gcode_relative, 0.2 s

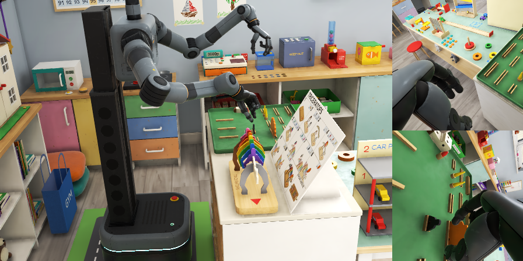R 546 -198 91, 41 -22 -88, 48 88 0, 21, tips 17 20 123, 26 73 125, 6 43 75, -13 40 66. L 633 275 255, -21 -24 -95, -92 36 12, 42, tips 17 -17 124, 26 -76 125, 6 -76 124, -13 -40 66. Base. Camera 344 -1961 814, -2 92 -40, 100 0 -6

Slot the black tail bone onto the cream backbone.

T1 G91 G1 X3.9 Y17.6 Z-3.2 A-0.4 B0.3 C4.8 S21.1
T2 G91 G1 X0.0 Y0.0 Z0.0 A0.0 B0.0 C0.0 S42.2
